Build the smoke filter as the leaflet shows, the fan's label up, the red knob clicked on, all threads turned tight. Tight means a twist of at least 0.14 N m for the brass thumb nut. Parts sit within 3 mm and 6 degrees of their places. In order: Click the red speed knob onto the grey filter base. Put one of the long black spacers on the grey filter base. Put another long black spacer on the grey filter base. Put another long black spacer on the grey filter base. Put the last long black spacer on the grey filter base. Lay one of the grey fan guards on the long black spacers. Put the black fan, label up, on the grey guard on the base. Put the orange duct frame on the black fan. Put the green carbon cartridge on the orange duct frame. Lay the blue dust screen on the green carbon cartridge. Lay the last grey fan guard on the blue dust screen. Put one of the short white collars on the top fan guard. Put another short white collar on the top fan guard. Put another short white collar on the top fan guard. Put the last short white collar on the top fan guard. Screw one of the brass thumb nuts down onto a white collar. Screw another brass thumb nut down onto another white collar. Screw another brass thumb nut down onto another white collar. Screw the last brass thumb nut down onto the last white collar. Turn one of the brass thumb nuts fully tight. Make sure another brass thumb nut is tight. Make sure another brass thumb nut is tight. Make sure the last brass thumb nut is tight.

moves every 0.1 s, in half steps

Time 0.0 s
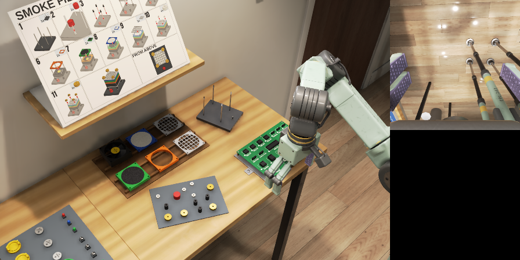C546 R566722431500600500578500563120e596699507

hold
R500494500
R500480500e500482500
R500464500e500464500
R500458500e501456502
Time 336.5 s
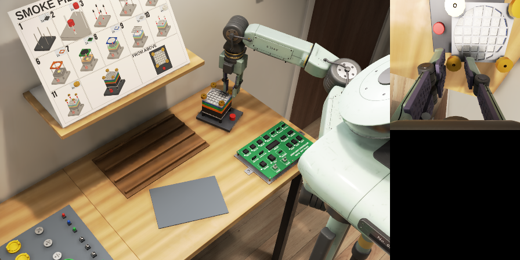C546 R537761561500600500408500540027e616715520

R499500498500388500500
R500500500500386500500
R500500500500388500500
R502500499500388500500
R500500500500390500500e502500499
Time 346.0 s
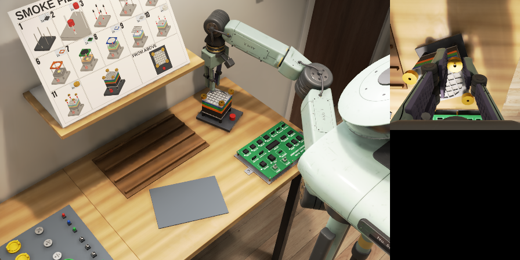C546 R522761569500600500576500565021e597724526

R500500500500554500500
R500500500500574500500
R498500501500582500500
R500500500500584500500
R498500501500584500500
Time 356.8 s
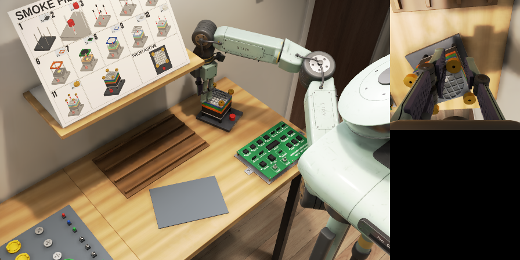C546 R512761554500600500439500580027e596710521

R500500500500476500500
R500500500500434500500
R500500500500404500500
R500500500500394500500
R500500500500392500500
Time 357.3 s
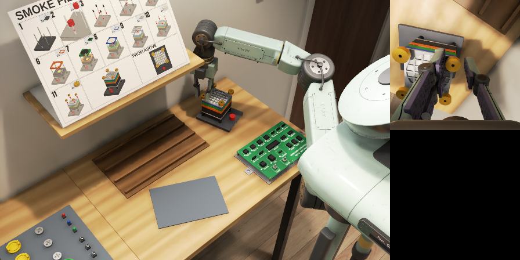C546 R512761554500600500403500524027e596713522

R500500500500392500500
R502502499502390499500
R500500500500392500500
R500500500500392500500
R500500500500392500500
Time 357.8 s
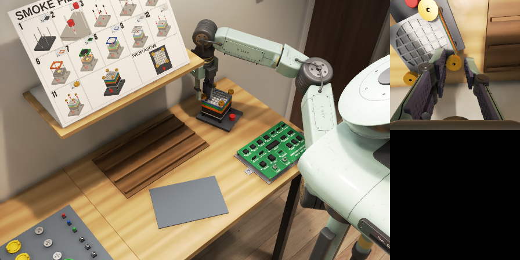C546 R512761554500600500426500433027e596718524

R500500500502394499500
R500500500500392500500e496522506
R500502500500392500500
R500502500500392500500e501494497
R502500499500390500500
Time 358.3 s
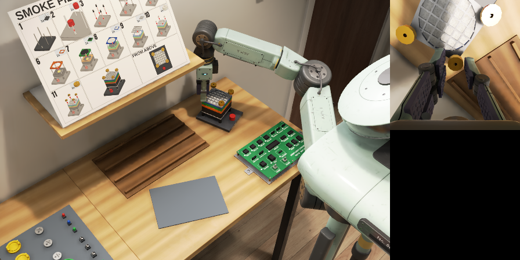C546 R512761554500600500515500401027e596721525

R502498499500392500500
R500500500500394500500
R500500500502392499500e500500500
R500500500500394500500e503486497
R501500502500394500500
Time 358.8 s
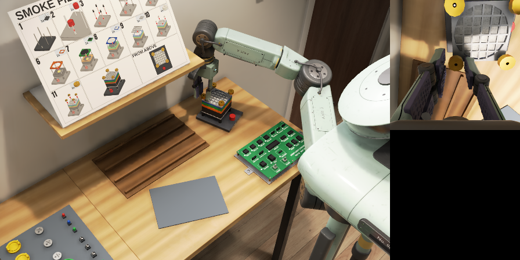C546 R513761554500600500590500456027e596720525

R501500502500392500500
R500500500500394500500
R500500500500392500500e501494497
R500500500500392500500e500484496
R501498502500400500500
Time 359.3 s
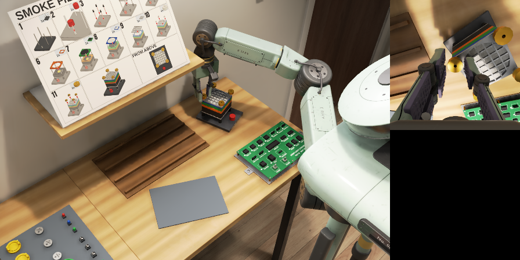C546 R513761554500600500591500541027e596720525

R501500502500418500500
R500492500500440500506
R500478500500470500500
R508472503
R523478508
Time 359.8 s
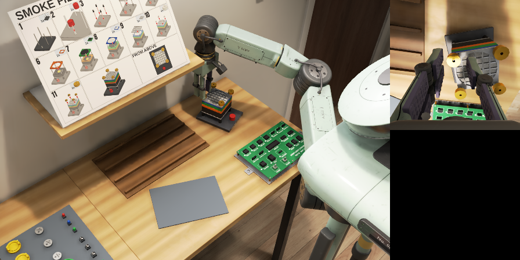C546 R513757554500600500565500576033e595720524

R549488513
R574496520
R589500525
R582500523500500500500
R564504518
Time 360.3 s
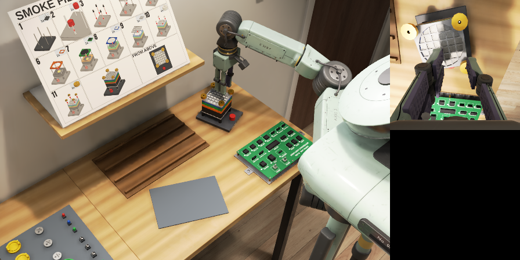C546 R533756560500600500565500576033e610720523

R542512510
R522522506
R508528503
R501522502500508500479
R500512500500524500500
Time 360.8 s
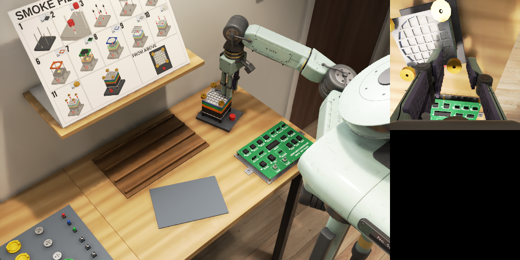C546 R537761561500600500567500574033e615723522

R502502499500542500500
R500498500500556500500
R500498500500566500500
R500498500500568500500
R500500500500566500500
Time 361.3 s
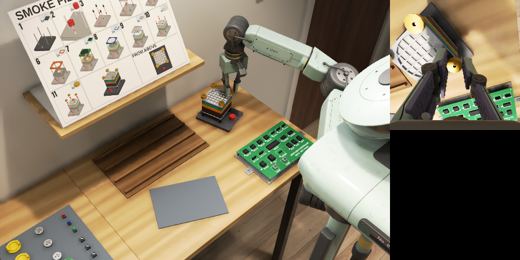C546 R537761561500600500596500528020e616721522

R498500501500566500500
R497500503500568500500
R497500503501568502500
R497498503503570501500
R497498503503568501500
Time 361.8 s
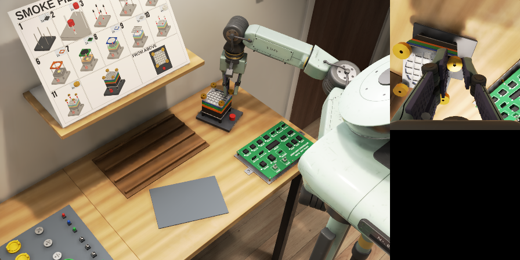C546 R537761560500600499595499469020e616718521

R496498506503554501500
R498500505501528502500
hold
R497500503
hold
hold
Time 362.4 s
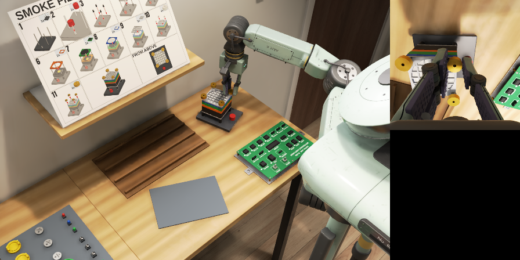C546 R538761560500600499588500452020e616717520

R497500503502528499500
R497500503502554499500
R497500503503542501500
R497500503501516502500
R497498503501504502500
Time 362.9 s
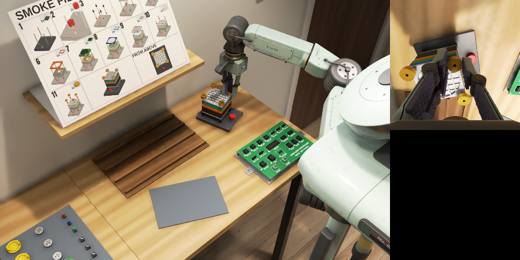C546 R537761560500600499573499431020e616715520

hold
R497498503503502501513
hold
hold
hold
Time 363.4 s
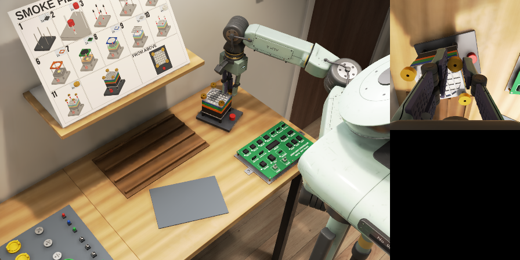C546 R537761561500600500572500430024e616715520

hold
R498500501500498500500
R500498500
R500484500
R502464499
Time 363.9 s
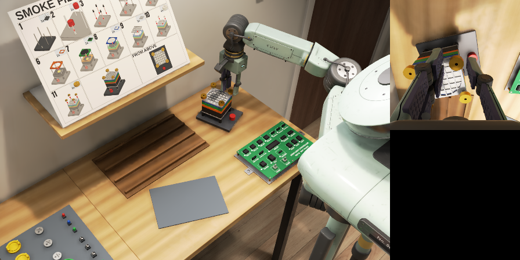C546 R537760561500600500572500431033e616714519

R505446496
R513440490
R530448478
R548464464
R564478452
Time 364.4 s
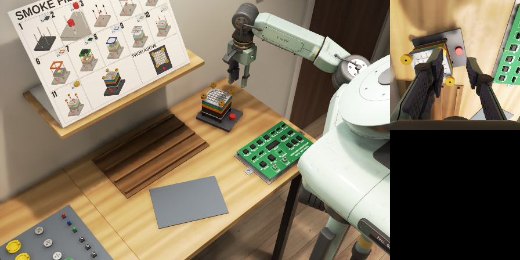C546 R545747555500600501572501431033e621708515

R576484443
R582486438497498499500e586492452
R580488439e581494450
R571490447497498499500e569498453
R557492456
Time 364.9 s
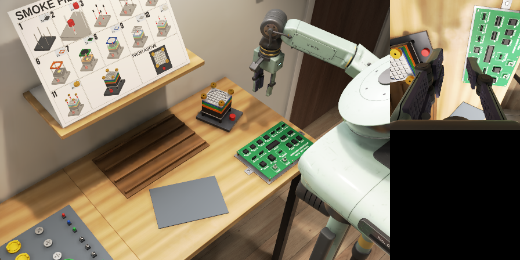C546 R564743540500600501573501432033e641707504

R543494468
R526496480
R513500490
hold
hold
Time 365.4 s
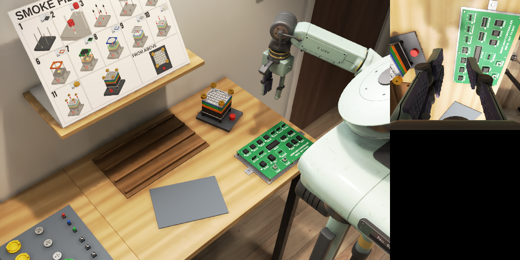C546 R569743537500600500573500432033e647707499

hold
hold
hold
hold
hold
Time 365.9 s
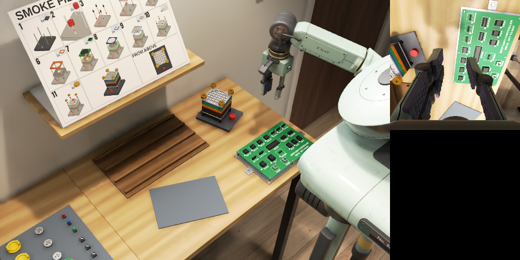C546 R569743537500600500573500432033e647707499

hold
hold
hold
hold
hold
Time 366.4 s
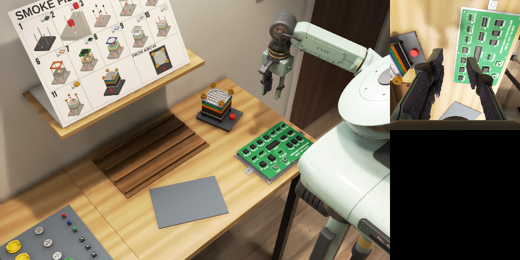C546 R569743537500600500573500432033e647707499

done
